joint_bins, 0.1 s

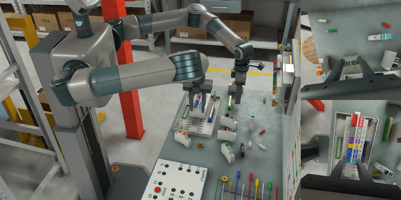R joints 104 -3 -118 98 -80 60 10, 500 112 65, 0 0 -100, 100 -9 0, 44. L joints 91 34 -104 83 -87 77 46, 690 234 62, 0 0 -100, -5 -100 0, 58. Torso joints 768. Base. Camera 624 -988 977, -25 76 -61, 97 24 -9

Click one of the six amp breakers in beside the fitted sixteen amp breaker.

128 128 128 128 128 128 128 62 128 128 128 128 128 128 128 116 128 128 128 128
